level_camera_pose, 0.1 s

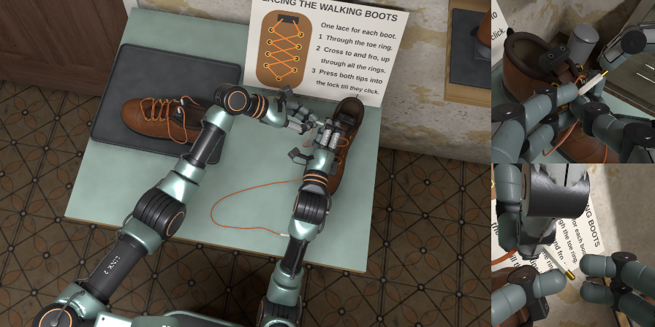R 222 1178 574, 25 0 97, 25 -97 -7, 9, tips 0 -14 130, 12 13 131, -12 12 130. L 179 1195 581, 87 50 -1, 15 -28 -95, 0, tips 0 6 147, 12 -4 148, -12 -3 148. Base. Camera 2144, 1 93 36, 100 -1 0
R555794394525500597525403493009t500500500i500500500m500500500 L545799395587550499515472405000t500500500i500500500m500500500 B500500500

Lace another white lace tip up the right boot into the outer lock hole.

R556794392525500597525403494009 Lt500494498i500505498m500505498
